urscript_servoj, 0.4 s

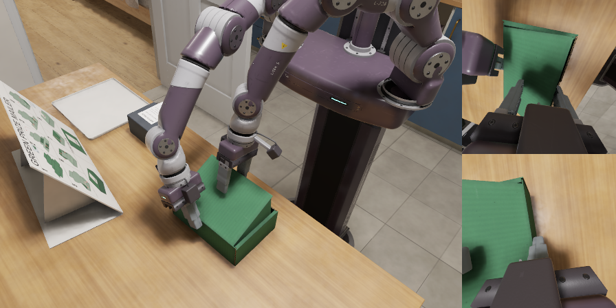R joints -8 63 29 46 35 45 -110, 559 -32 886, -1 41 -91, 100 2 0, 0. L joints -33 34 35 86 -22 17 -35, 438 -24 948, 19 1 -98, -98 -1 -19, 61. Torso joints 817. Base. Camera 906 386 1617, -55 -49 -68, -69 73 3
servoj([-0.1315, 1.1078, 0.5043, 0.8060, 0.6183, 0.7768, -1.9181]) # right
rq_move(255) # right
servoj([-0.5716, 0.5916, 0.6107, 1.4960, -0.3893, 0.3034, -0.6196]) # left
rq_move(88) # left
set_torso([0.817])
set_base([0.000, 0.000, 0.0000])

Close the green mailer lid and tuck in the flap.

servoj([-0.1317, 1.1111, 0.5051, 0.8060, 0.6189, 0.7771, -1.9171]) # right
servoj([-0.5777, 0.6202, 0.6660, 1.4510, -0.4743, 0.2615, -0.5213]) # left
rq_move(91) # left
set_base([0.000, 0.000, -0.0002])
